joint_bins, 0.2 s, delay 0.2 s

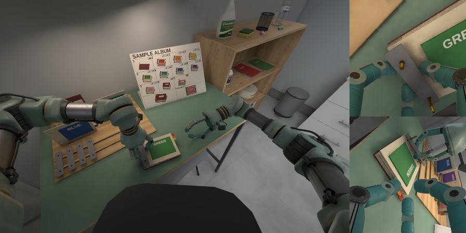R joints 59 31 -68 71 -73 93 117, 478 -38 72, -39 86 -33, 68 51 53, 22, tips 0 -19 147, 16 9 147, -16 10 147. L joints 82 44 -95 126 -133 98 -12, 394 168 35, 2 -4 -100, 43 -90 5, 33, tips 0 27 147, 21 -12 146, -19 -12 146. Torso joints 404. Base. Camera 107 5 559, 68 4 -73, 5 -100 0

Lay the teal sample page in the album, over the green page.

128 128 128 128 128 128 128 39 128 128 128 128 128 128 128 128 128 128 128 128 128 128 128 128 78 128 128 128 128 128 128 127 128 128 128 128 128 128
